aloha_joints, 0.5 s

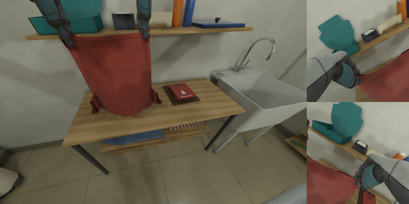R joints 148 50 -88 118 -103 82 -108, 670 -116 528, 18 9 -98, 98 0 19, 0, tips 18 53 153, 30 63 155, 6 66 155. L joints 149 53 -90 119 77 -80 69, 675 145 518, 18 -8 -98, -98 1 -19, 0, tips 20 -49 154, 30 -64 155, 6 -62 154. Torso joints 434. Base. Camera 210 -22 594, 71 -20 -68, -27 -96 0
[2.601, 0.923, -1.578, 2.068, 1.338, -1.389, 1.200, 0.00, 0.020, -0.049, 0.154, 0.030, -0.064, 0.155, 0.006, -0.062, 0.154, 2.585, 0.868, -1.534, 2.060, -1.802, 1.429, -1.893, 0.00, 0.018, 0.053, 0.153, 0.030, 0.063, 0.155, 0.006, 0.066, 0.155, 0.434, 0.000, 0.000, 0.000]

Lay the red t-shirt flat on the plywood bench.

[2.573, 0.919, -1.601, 2.062, 1.306, -1.359, 1.204, 0.00, 0.025, -0.080, 0.140, 0.028, -0.042, 0.146, 0.007, -0.053, 0.150, 2.555, 0.866, -1.554, 2.054, -1.835, 1.401, -1.891, 0.00, 0.025, 0.082, 0.140, 0.029, 0.044, 0.146, 0.007, 0.055, 0.150, 0.433, -0.001, 0.000, 0.000]
